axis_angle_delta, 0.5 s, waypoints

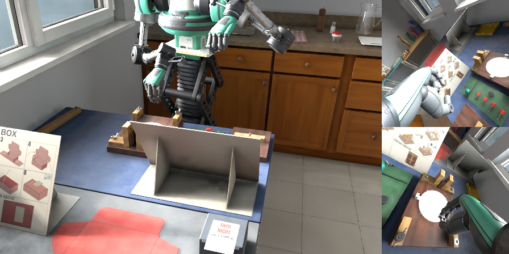R 367 35 901, 0 0 -100, 100 -9 0, 7, tips 14 34 125, 24 54 125, 7 58 125, -10 43 56, -22 42 51. L 399 331 1158, 0 0 -100, -98 21 0, 15, tips 18 -26 107, 17 -68 108, 6 -43 74, -10 -40 66, -21 -40 59. Base. Camera 1622 852 1542, -79 -41 -46, -46 89 0

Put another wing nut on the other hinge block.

right position: 0.0 0.0 0.0; gripper: 0.0; thumb: 0.0 1.0 -0.3; index: -0.1 -0.3 -0.1; middle: -0.1 -0.7 -0.3; ring: 0.0 0.0 0.0; little: 0.0 0.0 0.0
left position: 0.0 0.0 0.0; rotation: -0.23 -0.97 0.12 0.1; thumb: 0.0 0.0 0.0; index: 0.0 0.0 0.0; middle: 0.0 0.0 0.0; ring: -0.1 0.0 0.0; little: 0.0 0.0 -0.1
base: 0.0 0.0 -3.2
